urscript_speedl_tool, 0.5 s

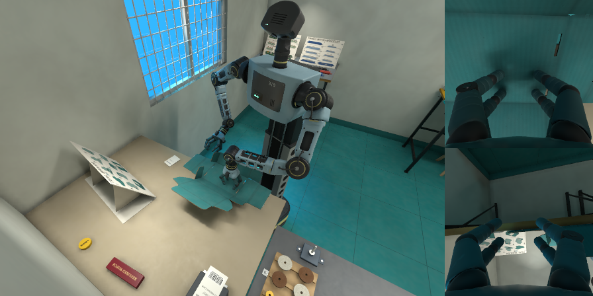R -81 914 1014, -55 45 -71, 76 -9 -64, 53, tips 18 -34 131, 19 35 132, -19 34 131, -19 -34 131. L 45 894 709, 0 100 0, 83 0 -55, 45, tips 19 30 131, 19 -30 131, -19 -30 131, -19 30 131. Base. Camera 1711, 0 67 75, 100 0 0

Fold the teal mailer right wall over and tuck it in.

speedl(in_tool([-0.019, -0.031, 0.139, -0.07, -0.11, -0.15]), a=5) # right
rq_move(135) # right
set_thumb([0.000, 0.000, 0.000]) # right
set_index([0.000, 0.000, 0.000]) # right
set_middle([0.000, 0.000, 0.000]) # right
set_ring([0.000, 0.000, 0.000]) # right
speedl(in_tool([0.000, -0.001, 0.000, 0.00, 0.00, 0.00]), a=5) # left
rq_move(188) # left
set_thumb([0.000, 0.000, 0.000]) # left
set_index([0.000, 0.000, 0.000]) # left
set_middle([0.000, 0.000, 0.000]) # left
set_ring([0.000, 0.000, 0.000]) # left
set_base([0.000, 0.000, 0.000])
